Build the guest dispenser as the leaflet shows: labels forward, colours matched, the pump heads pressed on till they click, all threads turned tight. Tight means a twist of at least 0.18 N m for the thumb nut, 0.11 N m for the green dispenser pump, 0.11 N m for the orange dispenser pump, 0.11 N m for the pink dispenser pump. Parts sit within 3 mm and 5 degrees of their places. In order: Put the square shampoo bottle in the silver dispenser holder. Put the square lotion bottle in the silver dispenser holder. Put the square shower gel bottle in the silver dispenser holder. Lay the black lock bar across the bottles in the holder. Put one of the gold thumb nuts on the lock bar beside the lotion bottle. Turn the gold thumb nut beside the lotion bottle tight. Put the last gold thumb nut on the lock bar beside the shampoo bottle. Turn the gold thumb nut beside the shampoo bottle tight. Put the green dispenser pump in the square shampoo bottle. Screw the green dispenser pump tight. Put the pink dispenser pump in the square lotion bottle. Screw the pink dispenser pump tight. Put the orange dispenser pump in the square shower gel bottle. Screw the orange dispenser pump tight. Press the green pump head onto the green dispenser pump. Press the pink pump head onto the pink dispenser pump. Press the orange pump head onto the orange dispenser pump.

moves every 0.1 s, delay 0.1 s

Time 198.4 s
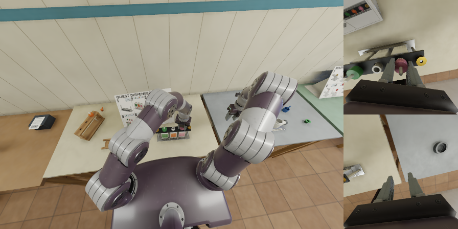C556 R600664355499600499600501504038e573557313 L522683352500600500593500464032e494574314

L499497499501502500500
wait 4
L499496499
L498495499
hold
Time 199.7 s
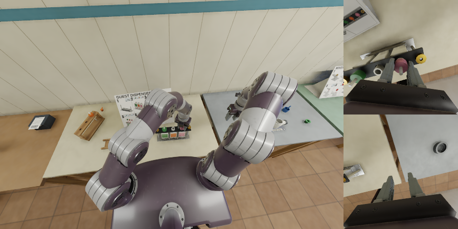C556 R600664355499600499600501504038e573557313 L522682352501600501592500460042e494573314

hold
L499500499500489500500
L499500499500465500500
L499499499500447500500
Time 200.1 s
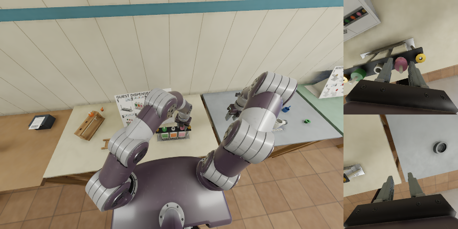C556 R600664356499600499600501504038e573557314 L521682352501600501596500472042e494573314

L499499499500440500500
L499499499500439500500
L499499499500439500500
L499499499500440500500
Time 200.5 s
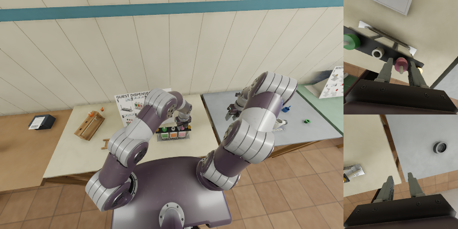C556 R600664356499600499600501504038e573557314 L521682352501600501583499556042e494573314

L499499499500440500500
L500499499500439500500
L500499499500439500500
L499499498500439500500
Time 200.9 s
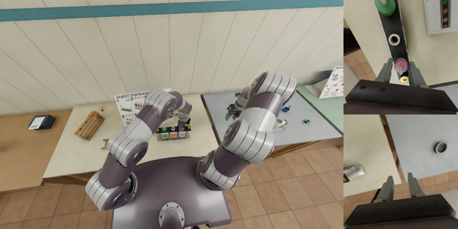C556 R600664356499600499600501504038e573557314 L522682352501600501508499600042e494573314

L499499498500439500500
L499499499500439500500
L499499499500439500500
L499499499500439499500
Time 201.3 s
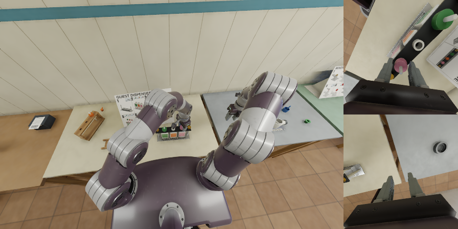C556 R600664356499600499600501504038e573557314 L522682352500600501427499568042e494573314

L499499499500439499500
L498499499500439500500
L499499499500439500500
L499499498500440500500
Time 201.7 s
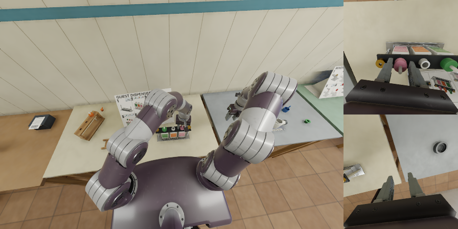C556 R600664356499600499600501504038e573557314 L521682352500600501401500485042e494573314

L499499499500440499500
L499499499500439499500
L499499499500439500500
L500499499500450500460
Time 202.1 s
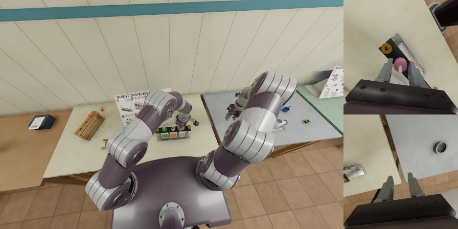C556 R600664356499600499600501504038e573557314 L521682352500600501440501420042e493573314

L500499499501474500460
L499499498500493500469
L499499499500500500500
L499499499500512500500
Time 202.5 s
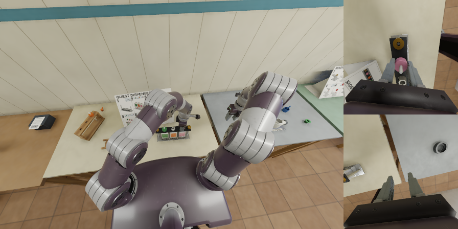C556 R600664356499600499600501504038e573557314 L521682352500600501482501402032e494573314

L499499498501535500500
L499500498500553500500
L499500499500560500500
L499500498500561500500
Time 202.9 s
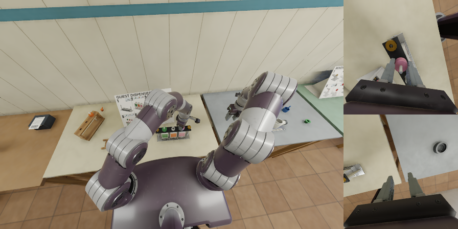C556 R600664355499600499600501504038e573557314 L521682352500600501433501426032e494574313

L499500498500561500500
L499500498500561500500
L499500498500561500500
L499500498500561500500
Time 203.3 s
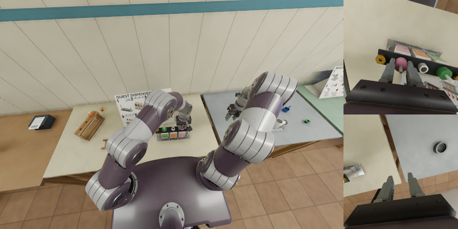C556 R600664355499600499600501504038e573557313 L521682352500600502400500507032e494573313

L499500498500560500500
L499500498500560500500
L499500498499561500500
L498500498499561501500
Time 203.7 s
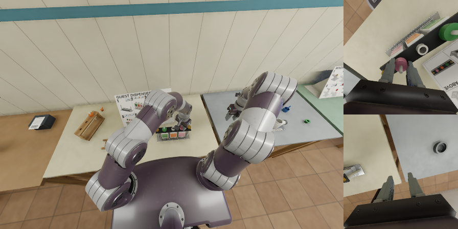C556 R600664355499600499600501504038e573557314 L522682352501600502443499582032e493574313

L498500498500561501500
L499500498500561500500
L499500498500561500500
L499500498500561500500
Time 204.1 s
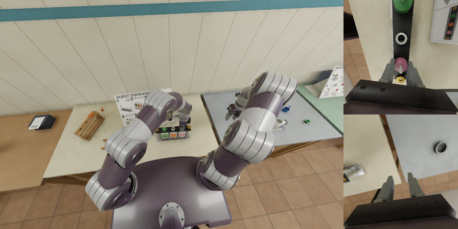C556 R600664356499600499600501504038e573557314 L521683352501600501529498596032e493574313

L499500499500561501500
L499500499500561501500
L498499499500561501500
L498499499500561500500
